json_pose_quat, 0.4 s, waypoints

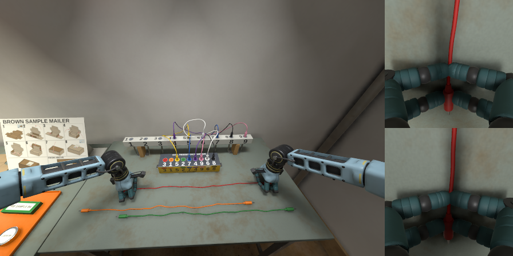R 477 -359 790, 0 4 -100, 100 2 0, 0, tips 19 -5 107, 19 7 108, -19 10 106, -19 -11 106. L 465 272 790, 1 -4 -100, -99 -17 -1, 0, tips 19 5 108, 19 -6 107, -19 -11 106, -19 11 106. Base. Camera 139 -3 1393, 81 -3 -59, -3 -100 0
{"right": {"position": [0.477, -0.359, 0.790], "rotation": [0.013, -0.699, -0.715, -0.015], "gripper": 0.000, "thumb": [0.019, -0.005, 0.107], "index": [0.019, 0.007, 0.108], "middle": [-0.019, 0.010, 0.106], "ring": [-0.019, -0.011, 0.106]}, "left": {"position": [0.465, 0.272, 0.790], "rotation": [0.012, 0.763, -0.646, 0.019], "gripper": 0.000, "thumb": [0.019, 0.005, 0.108], "index": [0.019, -0.006, 0.107], "middle": [-0.019, -0.011, 0.106], "ring": [-0.019, 0.011, 0.106]}, "base": [0.000, 0.000, 0.000]}

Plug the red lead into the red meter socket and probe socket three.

{"right": {"position": [0.476, -0.358, 0.828], "rotation": [0.016, -0.700, -0.714, -0.016], "thumb": [0.019, 0.002, 0.102], "index": [0.019, -0.006, 0.098], "middle": [-0.019, 0.000, 0.100], "ring": [-0.019, -0.002, 0.100]}, "left": {"position": [0.464, 0.270, 0.827], "rotation": [0.013, 0.762, -0.647, 0.016], "thumb": [0.019, -0.002, 0.102], "index": [0.019, 0.005, 0.098], "middle": [-0.019, -0.001, 0.100], "ring": [-0.019, 0.001, 0.099]}, "base": [0.001, 0.000, 0.000]}
